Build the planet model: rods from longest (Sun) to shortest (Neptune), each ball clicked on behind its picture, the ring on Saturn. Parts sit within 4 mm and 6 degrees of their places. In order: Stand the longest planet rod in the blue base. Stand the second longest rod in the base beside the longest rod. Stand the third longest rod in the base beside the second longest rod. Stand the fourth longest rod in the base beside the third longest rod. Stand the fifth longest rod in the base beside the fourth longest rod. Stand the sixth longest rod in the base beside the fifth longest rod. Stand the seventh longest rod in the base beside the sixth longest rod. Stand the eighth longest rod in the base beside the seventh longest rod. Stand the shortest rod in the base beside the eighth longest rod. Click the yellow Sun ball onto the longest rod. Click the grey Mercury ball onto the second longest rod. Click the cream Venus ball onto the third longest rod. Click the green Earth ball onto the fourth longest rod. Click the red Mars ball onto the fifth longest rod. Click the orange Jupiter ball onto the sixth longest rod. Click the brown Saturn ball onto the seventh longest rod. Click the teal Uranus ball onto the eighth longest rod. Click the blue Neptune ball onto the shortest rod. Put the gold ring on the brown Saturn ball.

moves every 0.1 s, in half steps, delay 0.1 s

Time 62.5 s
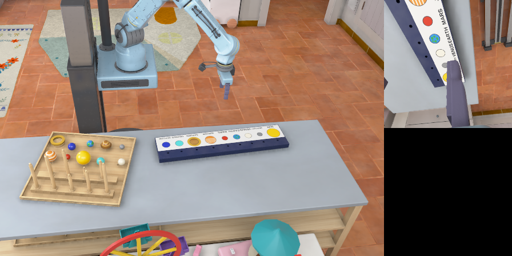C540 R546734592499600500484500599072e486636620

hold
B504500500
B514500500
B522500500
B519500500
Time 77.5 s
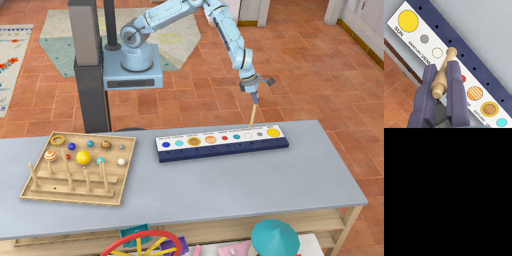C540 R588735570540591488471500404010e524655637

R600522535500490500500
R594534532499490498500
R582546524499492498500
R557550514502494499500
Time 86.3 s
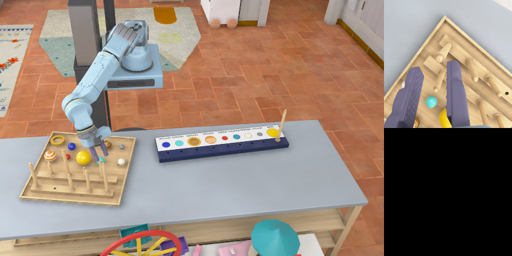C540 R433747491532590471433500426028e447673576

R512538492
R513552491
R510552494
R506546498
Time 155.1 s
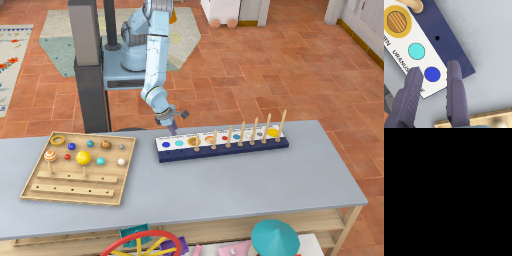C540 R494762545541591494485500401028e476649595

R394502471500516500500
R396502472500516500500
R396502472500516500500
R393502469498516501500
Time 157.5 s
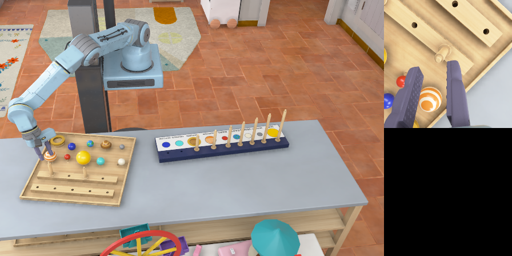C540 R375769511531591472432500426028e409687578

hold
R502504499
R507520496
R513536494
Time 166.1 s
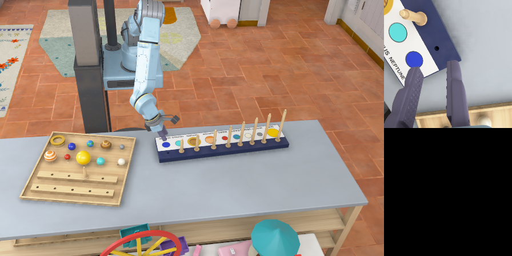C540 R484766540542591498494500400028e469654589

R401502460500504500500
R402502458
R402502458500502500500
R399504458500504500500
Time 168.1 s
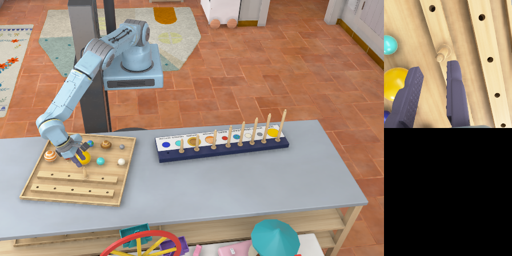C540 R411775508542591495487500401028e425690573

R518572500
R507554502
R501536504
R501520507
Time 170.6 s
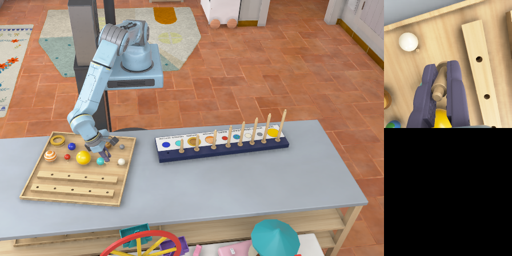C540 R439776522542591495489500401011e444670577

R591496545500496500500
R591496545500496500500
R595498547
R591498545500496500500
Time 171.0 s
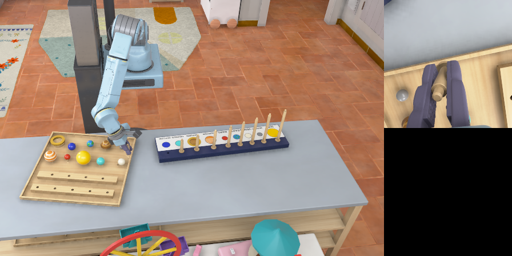C540 R460775533542591496492500400011e455663581

R591496545
R593498546502496499500
R588504542
R581512538500498500500
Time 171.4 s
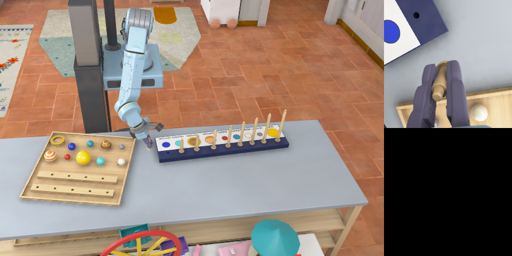C540 R477775542542591498494500400011e463659585

R558520526e524504503
R539526517
R519518507
hold
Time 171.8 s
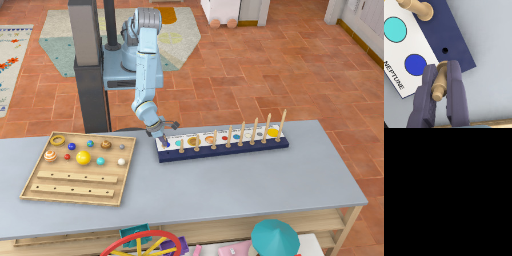C540 R490779548542591498495500400011e470660586

hold
hold
hold
R510510499501500502500
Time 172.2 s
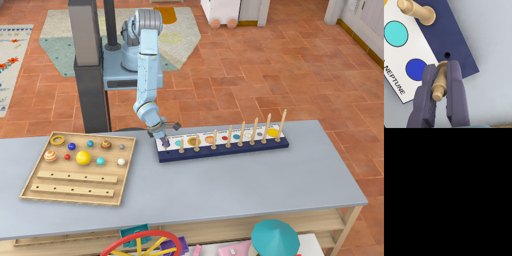C540 R491780548542591498495500400011e470660586

R519522497
R516524497
R506520500
R501518502
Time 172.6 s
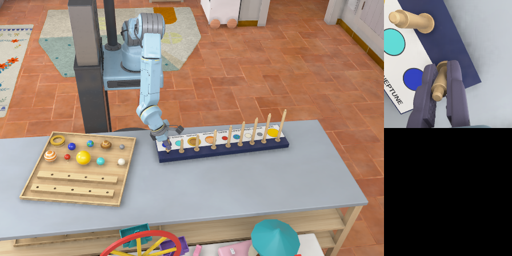C540 R494784548541591499495500400011e472664584

R500518500
R500514500
R500514500
R500514500
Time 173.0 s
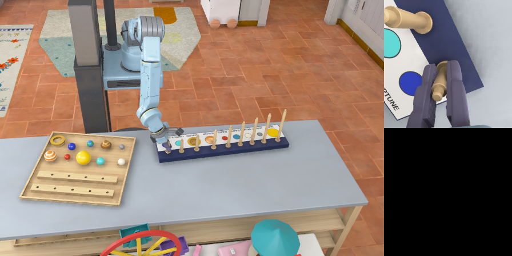C540 R494787548542591498495500400011e472666583

R500516500
R500516500
R500514500
R500508500
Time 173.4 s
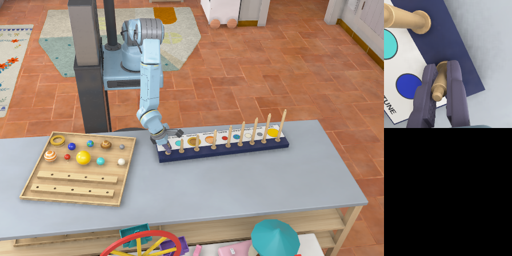C540 R494788548542591499495501400011e472667582

R500502500
hold
hold
R500502500500500500511
hold
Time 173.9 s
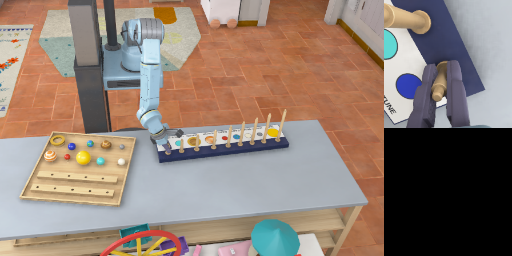C540 R494788548542591499495501400011e472667582

hold
hold
hold
hold
R500482497
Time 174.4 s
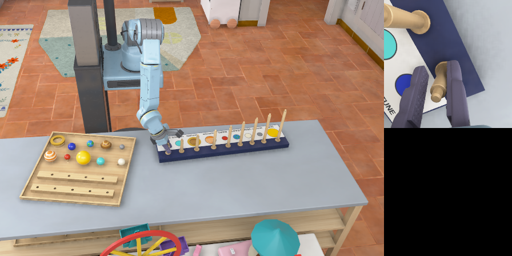C540 R494789548542591498495500400022e472668582

R500460494
R499436496
R492424497500500500540
R461434492500500500540
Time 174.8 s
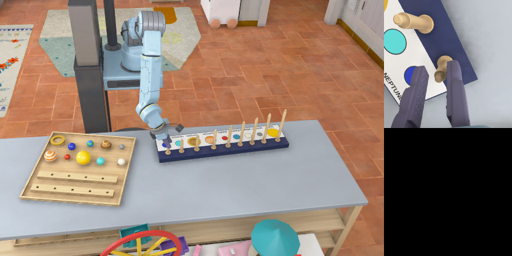C540 R493776547542591498495500400023e473658588

R423454482501500502540
R401478478500500500540
R399494479
R395502478
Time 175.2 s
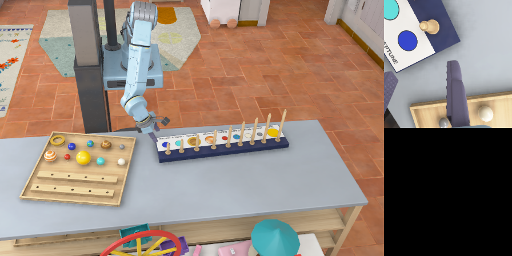C540 R475770543542591498495500400072e462655587

R394504476
R397504476e433518482
R394504476
R392504478
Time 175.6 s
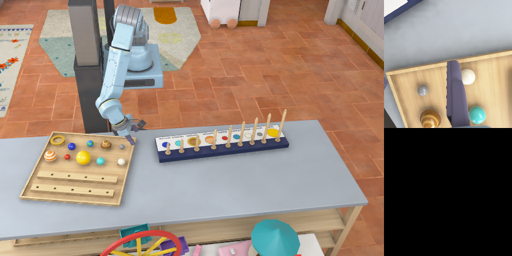C540 R455770538542591498495500400072e452657584

R395504478
R397504476
R399504477
R392504478
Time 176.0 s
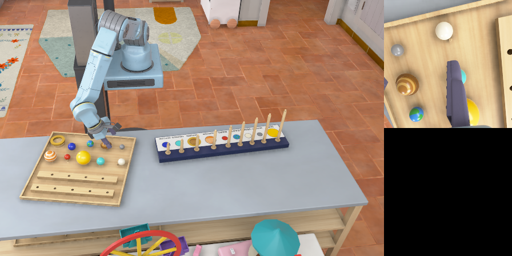C540 R429771532542591498495500400072e435665580

R395504478
R404508478
R411516480
R439526485
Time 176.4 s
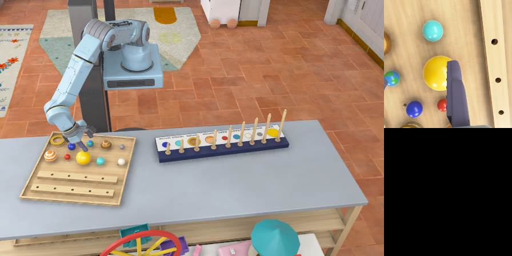C540 R409773528542591498495500400072e425671579

R465532491
R483522496
hold
hold
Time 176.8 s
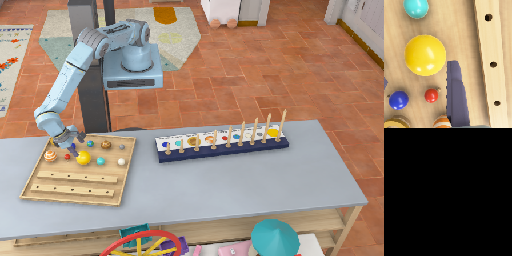C540 R402777526542591498495500400072e419679577

hold
R513530502
R521558503
R518564503
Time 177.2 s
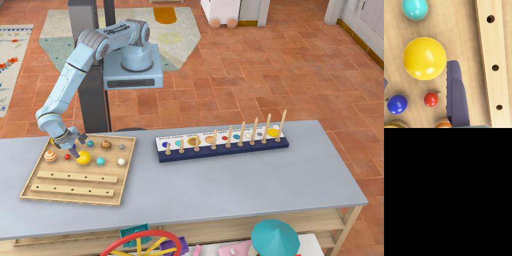C540 R405784527542591498495500400072e419683576

R508548503
R505532506
R502518509
R500506506
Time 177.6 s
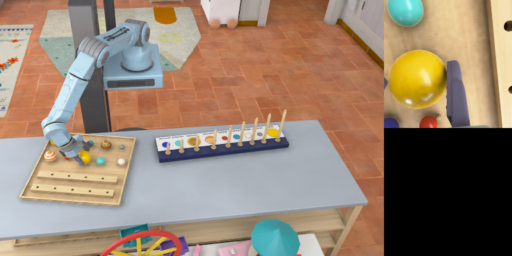C540 R406791528542591498495500400072e419687575

hold
hold
R500498500500500500460
R500500500500500500460
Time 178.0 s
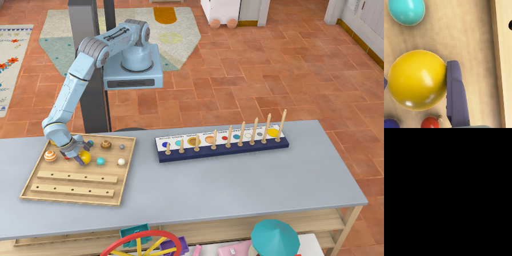C540 R406792528542591498495500400069e419687575

R500500500500500500460
R500500500500500500460
R500500500500500500490
R500500500500500500490
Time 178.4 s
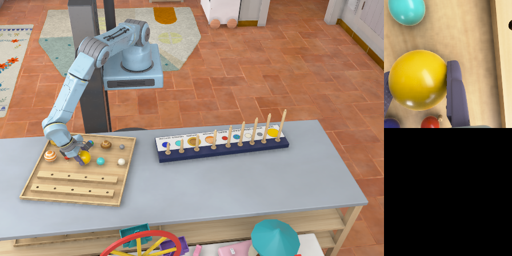C540 R406792528542591498495500400056e419687575

R500500500500500500490
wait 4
R500482500
R506462500
R528448505
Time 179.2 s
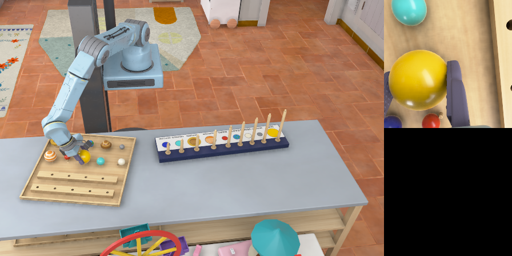C540 R406788528542591498495500400056e420684576

R555446511500502500500
R580452518500504500500
R596462522e554436516
R602472522502504499500
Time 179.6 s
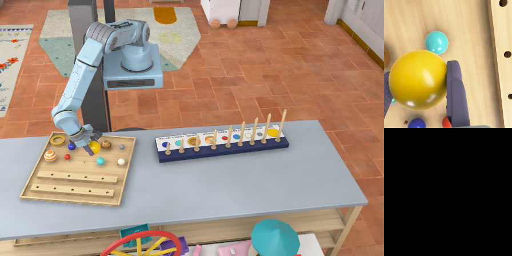C540 R422778532542591497493500400056e430670579

R602474522502506499500
R606474524500506500500
R605474522500506500500
R599476522500506500500
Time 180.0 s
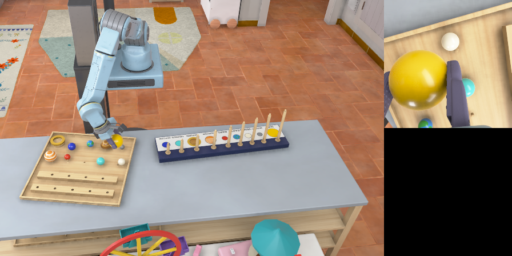C540 R445772537542591495489500401056e444660583

R601476523500506500500
R602474522500506500500
R605474522502506499500
R604476521502506499500
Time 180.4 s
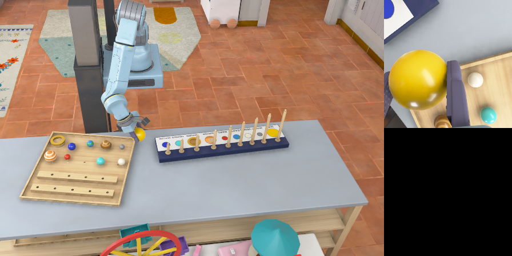C540 R465767541541591493484500401056e455654587

R602476522499506498500
R603474524499508498500
R605474522500508500500e557476538
R602476522500508500500
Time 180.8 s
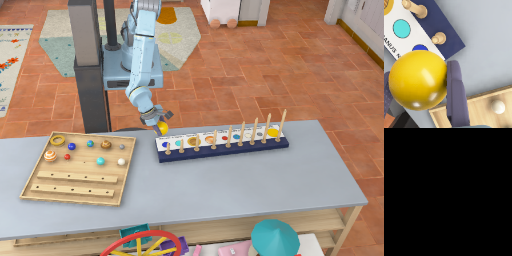C540 R487762547541591491479500402056e469648595

R605474522500508500500
R603474524500508500500
R605474522500508500500
R605474522500508500500
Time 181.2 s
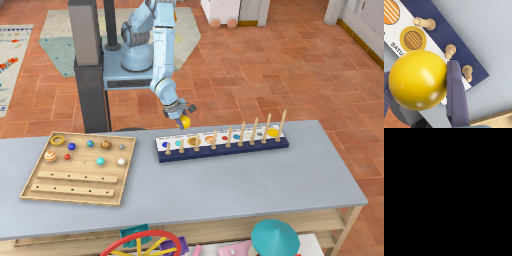C540 R513756552540591488472500404056e485643606

R601474521499506498500
R602474522499506498500
R603474524500508500500
R606474524500508500500
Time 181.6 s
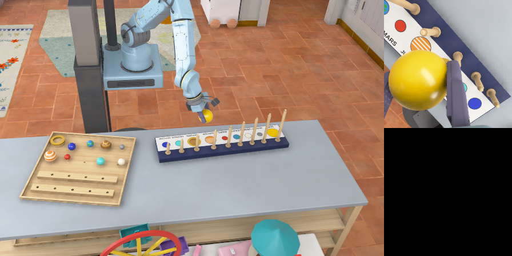C540 R532751557540591486467500405056e495643614

R605474522500508500500
R605474522500508497500
R606476524500506497500
R603476524500506500500
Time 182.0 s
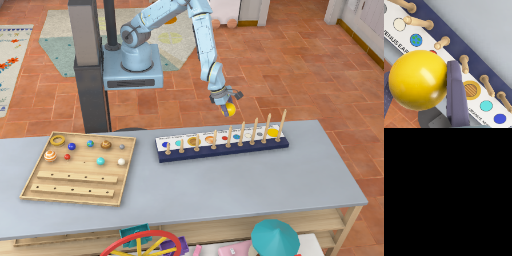C540 R558745563539591484461500408056e511647628

R601476523500506500500
R603474524500506500500
R602474522500506500500
R603476524499504498500
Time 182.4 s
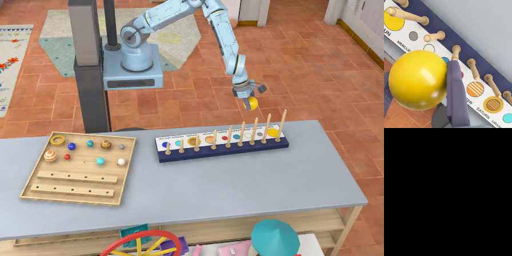C540 R578740567538591482457500409056e521652636

R603476524499504498500
R599482522
R589492520500502500500
R570506513
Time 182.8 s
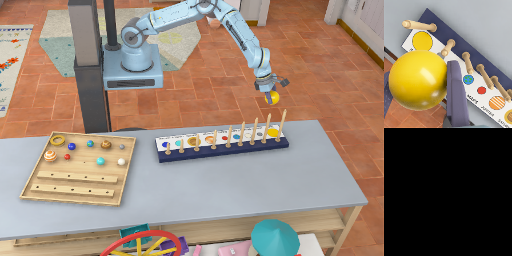C540 R600736572537591481455500411056e531663642

R546518504500502497500
R523516499
R507506499500500500500
hold
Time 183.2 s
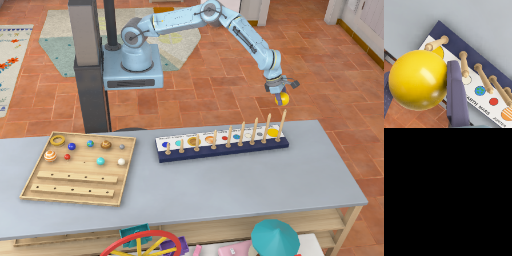C540 R608738573538591480454500411056e535672641

hold
hold
hold
R521508487
R540516478
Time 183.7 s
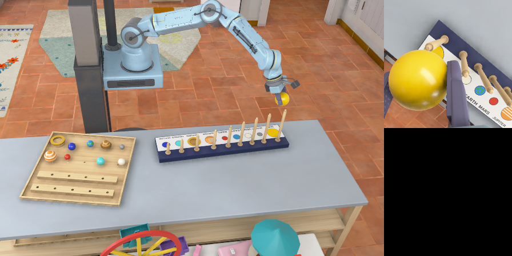C540 R610739572537591480454500411056e536675640

R531522484
R509516495
R500512500
R500518500
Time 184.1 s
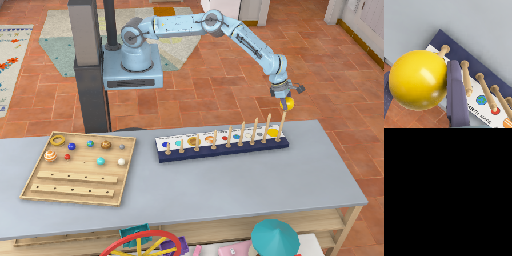C540 R614743570537591481454500411056e537682636

R501520502
R500520503
R498522501
R500528500
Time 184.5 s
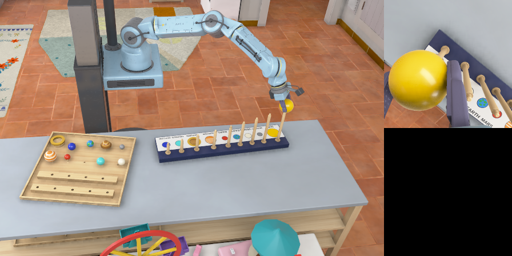C540 R614745570539590481454501411056e538682636

hold
R499524498
hold
hold
R499510498
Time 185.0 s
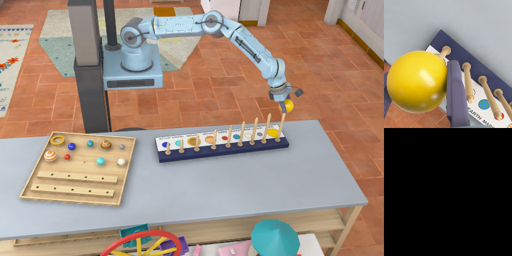C540 R614746570539590481454502411056e538682636

R499502498498500504512
R500500497
hold
hold
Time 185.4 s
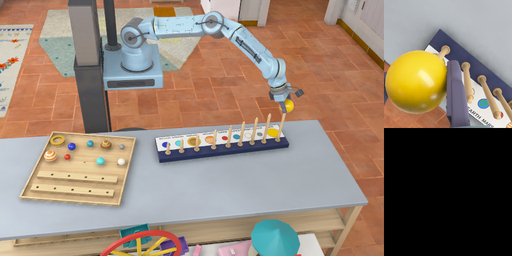C540 R614746570538591481454501411068e538683636

hold
hold
R499482498
R495462497
R482442495
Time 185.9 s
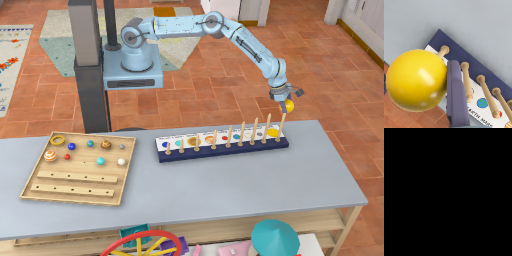C540 R614743570537591481454500411068e537681636

R468440494500500500468
R441462493500498500500
R417494493500496500500
R403516492500496500500
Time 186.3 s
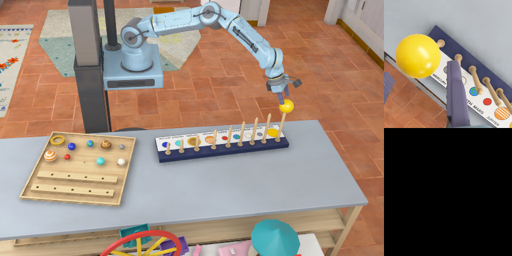C540 R606734568538591481455500411057e534671638

R399524491500496500500
R396528490501494502500
R396530490500494503500e449448473
R396528490498494501500e446452465
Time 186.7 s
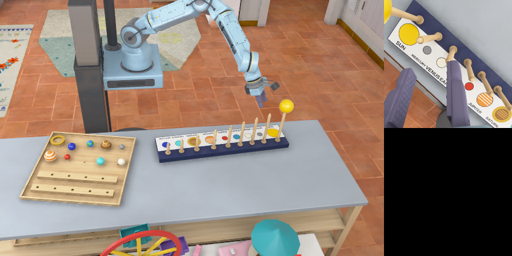C540 R584738567539590483458500409036e525656637

R393528490500492500500
R396528490501492502500
R397528492501492502500
R397528492500492500500
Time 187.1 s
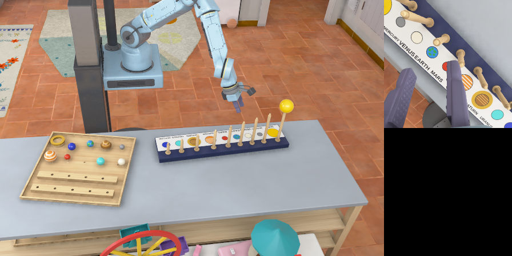C540 R559745565539591485464500407036e509645627

R393528490500492500500
R399528491501492502500
R394528492501490502500
R394528492501490502500
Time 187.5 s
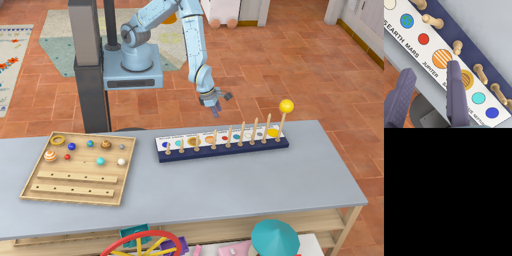C540 R537751563540591487470500405036e496642616

R394528492500490500500
R396530490500490500500
R394530492501490502500
R396528493501490502500
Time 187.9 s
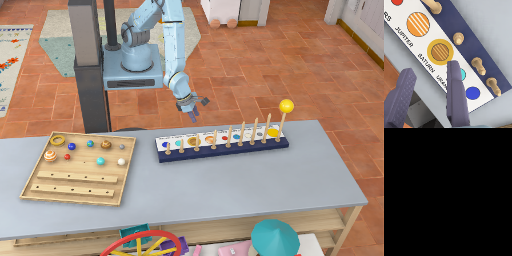C540 R513757561541591490478500403036e482642606

R397526492500492500500e435510459
R396528490500492500500e432512459
R394530492500492500500
R396528493501492502500
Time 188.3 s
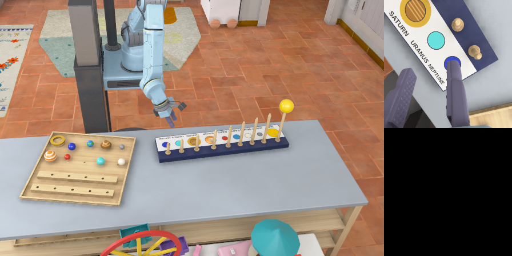C540 R494763559542591493483500401036e472643600

R397528492501492502500
R394528492500492500500
R397528492500494500500
R397528492500494500500
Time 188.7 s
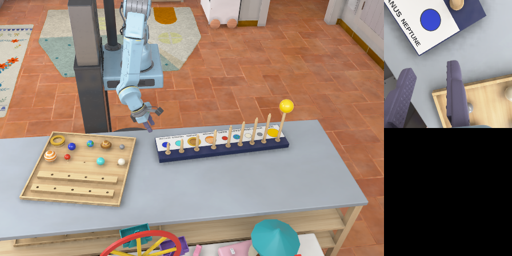C540 R468769557542590496490500400036e455649590

R396528490500494500500
R401530491501496502500e432532477
R411534493501496502500e438534478
R432540496
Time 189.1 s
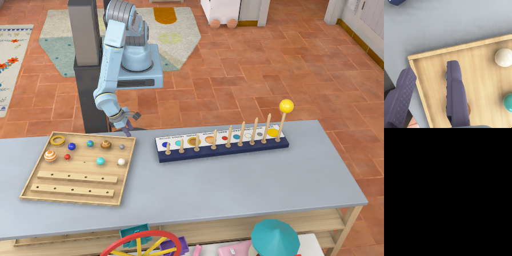C540 R449775555542591498494500400036e444654586

R460542497498498501500
R485528498
R494512500500500500500
hold
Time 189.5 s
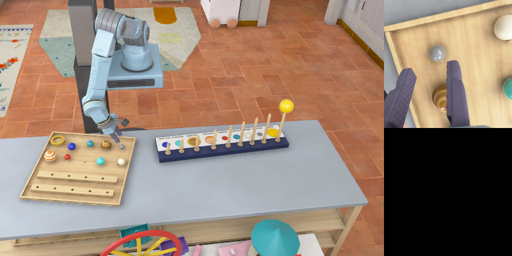C540 R439783554542591498495500400036e436662582

hold
R513524502
R522550504
R518554503
